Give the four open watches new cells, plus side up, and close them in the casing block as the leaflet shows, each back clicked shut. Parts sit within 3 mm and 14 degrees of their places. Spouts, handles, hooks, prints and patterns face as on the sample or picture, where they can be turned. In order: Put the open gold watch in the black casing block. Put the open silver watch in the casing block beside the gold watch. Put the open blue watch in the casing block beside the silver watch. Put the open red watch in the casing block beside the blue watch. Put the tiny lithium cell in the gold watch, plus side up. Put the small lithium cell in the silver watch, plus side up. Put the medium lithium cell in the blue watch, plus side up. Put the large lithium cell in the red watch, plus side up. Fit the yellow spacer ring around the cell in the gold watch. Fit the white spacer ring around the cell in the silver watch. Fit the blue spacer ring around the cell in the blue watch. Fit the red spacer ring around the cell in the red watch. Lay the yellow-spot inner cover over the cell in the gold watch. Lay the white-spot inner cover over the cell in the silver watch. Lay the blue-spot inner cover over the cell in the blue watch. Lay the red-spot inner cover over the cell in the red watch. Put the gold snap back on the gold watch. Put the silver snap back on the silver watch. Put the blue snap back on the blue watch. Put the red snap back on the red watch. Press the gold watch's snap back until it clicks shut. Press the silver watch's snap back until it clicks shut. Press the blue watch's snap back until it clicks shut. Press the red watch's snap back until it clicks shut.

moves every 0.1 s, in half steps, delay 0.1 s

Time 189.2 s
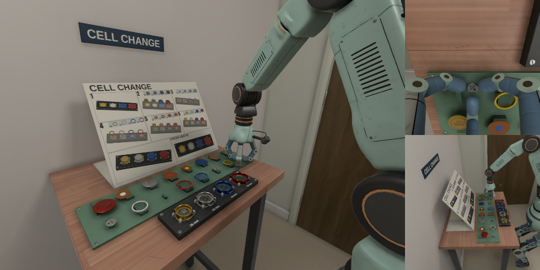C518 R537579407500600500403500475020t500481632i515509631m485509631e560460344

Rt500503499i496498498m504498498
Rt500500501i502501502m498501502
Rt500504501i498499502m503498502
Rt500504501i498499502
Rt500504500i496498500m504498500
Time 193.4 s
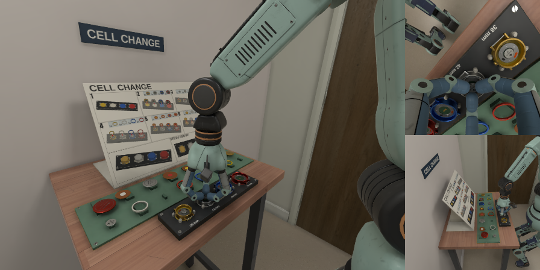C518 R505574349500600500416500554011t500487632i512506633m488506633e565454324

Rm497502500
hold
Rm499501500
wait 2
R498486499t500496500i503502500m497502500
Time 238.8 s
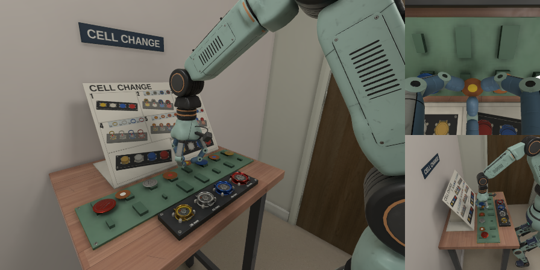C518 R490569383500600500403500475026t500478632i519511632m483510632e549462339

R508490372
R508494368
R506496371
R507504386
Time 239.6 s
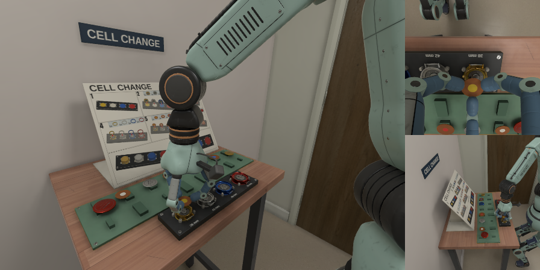C518 R493571338500600501403501475026t500478632i519511632m483510632e561455324

R500508496497500501500
hold
hold
R499504502
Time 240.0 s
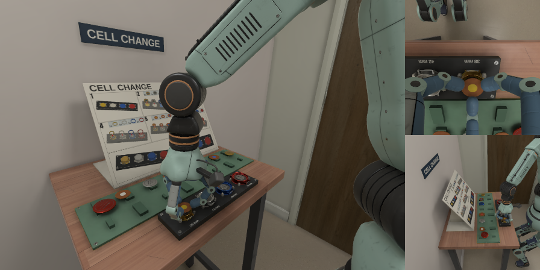C518 R493572336500600500403500475026t500478632i519511632m483510632e559455324

R499508502
R499508502
R500506500
hold
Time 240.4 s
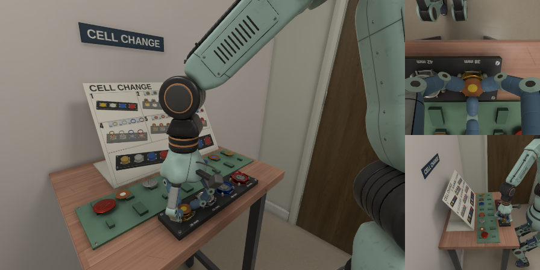C518 R493574337500600500403500475026t500478632i519511632m483510632e559455325

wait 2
Rt500501499i499499499m501500499
Rt500500499i499500500m501500500
Rt500498500i502501500m498501500
Rt500495500i504502500m496502500
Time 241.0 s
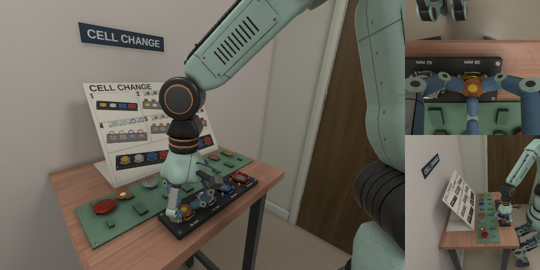C518 R493574337500600500403500475026t500478632i519511633m483510632e558455325

Rt500494501i505503500m493504500
Ri504502500
Rt500498500
hold
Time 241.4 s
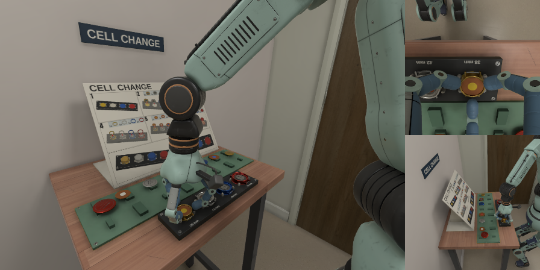C518 R493574337500600500403500475038t500473633i523514633m477513632e558455325

hold
hold
R499494502
R496480502500498500500
R479472508500490500500
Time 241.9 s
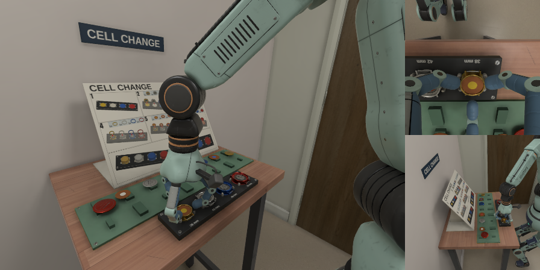C518 R492573337500600500403500475040t500472632i524514633m476514632e559455325

R454474519500482500500
R426482531500476500500
R405490539500470500500
R395496545500464500500
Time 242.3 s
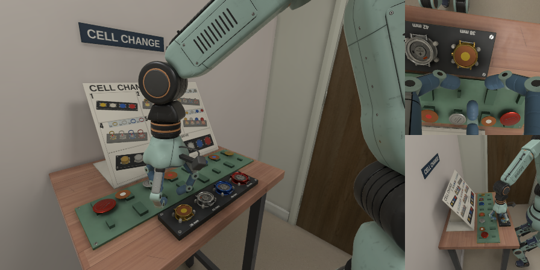C518 R480568342500600500408500461040t500472632i524514633m476514632e554457326

R391498547502464501500
R401506542502468501500
R420522534502472501500
R444534525502476501500
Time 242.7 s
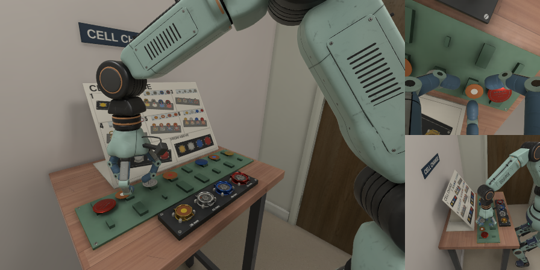C518 R458569351501600500421501439040t500472632i524514633m476514632e535466331

R469538514501482503500
R487528506501490503500
R499512502
hold
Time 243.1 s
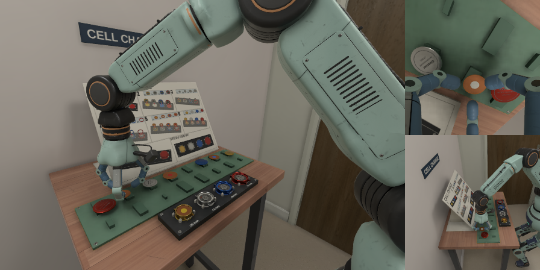C518 R452575354500600500428500430040t500472632i524514633m476514632e527473334

R500500500500500500500
hold
hold
R501506498
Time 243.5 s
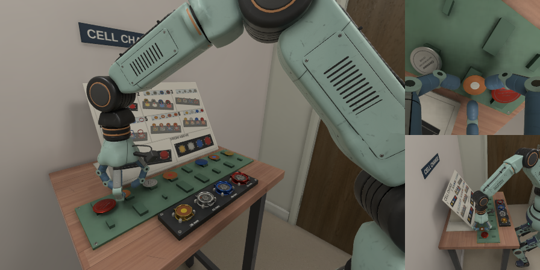C518 R452575354500600500428500430040t500472632i524514633m476514632e527473334

R501510498
R500510500
R500508500
R500506500
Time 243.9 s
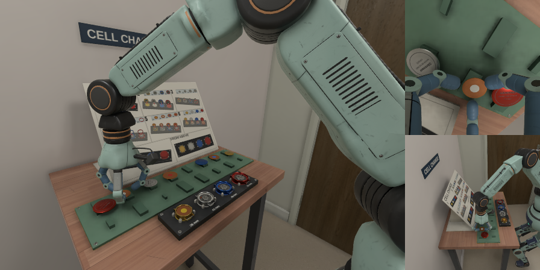C518 R452577354500600500428500430040t500472632i524514633m476514632e526473334

hold
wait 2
Rt500506500i496497500m504498500
hold
Rt500505500i496498500m504498500
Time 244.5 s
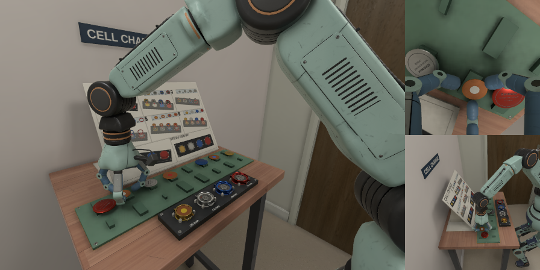C518 R452578354500600500428500430038t500473632i523513633m476514632e526474334

Rt500503500i495498500m504498500
Rt500498500i499500500m501499500
Rt500500499i497498498m503498498
R500498500
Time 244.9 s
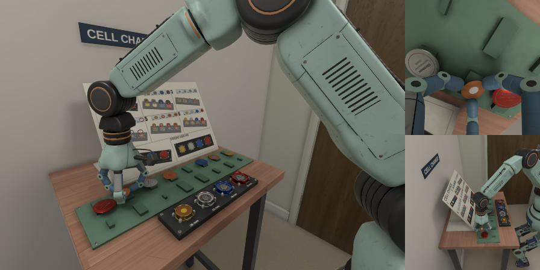C518 R452578354500600500428500430031t500478633i520512634m479512633e526474334

R500492500t500502499i496498498m504498498
R503480499
R510464499
R534458497
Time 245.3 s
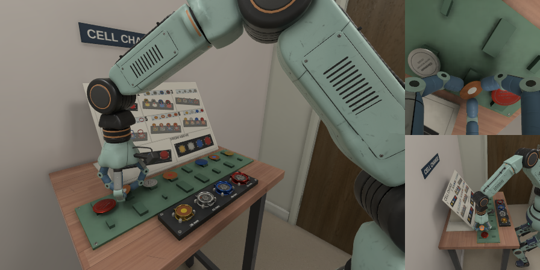C518 R452576354500600500428500430027t500478632i518510632m481511632e527473333

R570464492t500501500
R601476490t500503501i497498501m503499501
R620488489t500503501
R629494490t500504501i497498501m503498501
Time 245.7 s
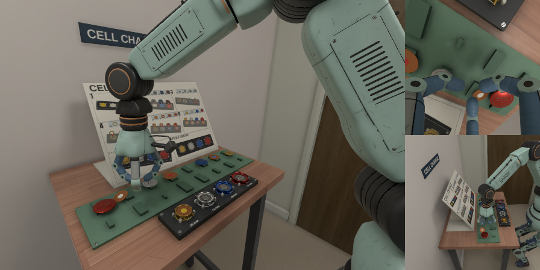C518 R466568352500600500428500430023t500480632i516509631m483510631e540464331

R633494488t500504500i496498500m504498500
R591496491t500504500i496498500m504498500
Rt500504500i496498500m504498500
R500502500t500504500i496498500m504498500
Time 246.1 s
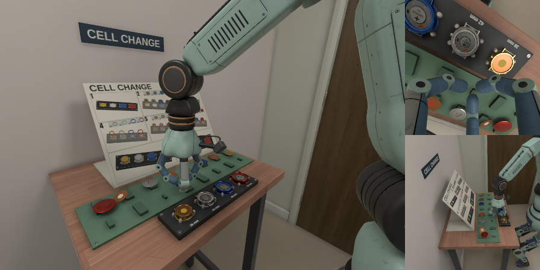C518 R491567350499600500428499430013t500484632i512507632m487508632e559455326

Rt500504500i496498500m504497500
R501500498t500504500i496498500m504497500
Rt500504500i496498500m504497500
Rt500505500i496498500m504498500
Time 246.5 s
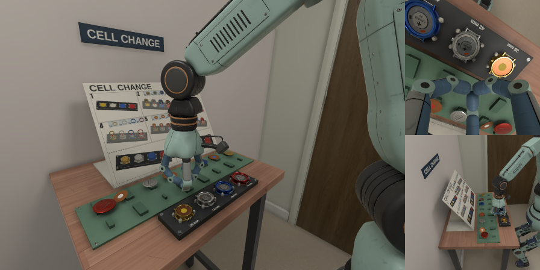C518 R491567350500600500428500430003t500489632i507504633m492505632e559455326

Rt500505500m504498500
R496500500t500488500i511507499m490506499
R484500500503498499500t500482500i516509498m484509498
R469500501504494498500t500482501i517509499m484509499
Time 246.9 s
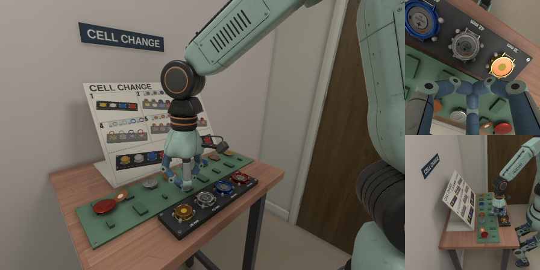C518 R491567350500600500428500430003t500490634i508505634m492505634e559455326

R458500501506492497500t500489501
R443500501509492493500t500495500
R429500502510488492500
R416502501511486493500t500500498
